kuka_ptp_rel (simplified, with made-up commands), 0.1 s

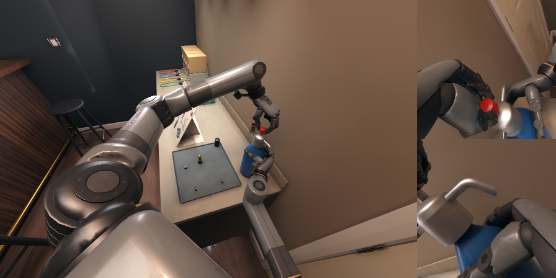R joints 15 1 -46 76 -71 -38 170, 610 112 177, 66 72 -20, 74 -67 1, 80, tips 28 -7 124, 27 85 125, 6 94 124, -17 93 121. L joints 64 53 -44 86 108 -79 -46, 608 121 316, -2 -5 -100, -3 100 -5, 15, tips 17 -32 123, 25 -65 125, 6 -63 124, -14 -43 56. Torso joints 792. Base. Head 36 44. Camera 112 47 691, 58 42 -70, 58 -81 0

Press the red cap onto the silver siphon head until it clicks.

R: GRIP(65.7)
L: PTP_REL {A1 -0.25, A2 -0.02, A3 -0.05, A4 0.08, A5 -0.11, A6 0.19, A7 -0.12}
L: GRIP(0.7)
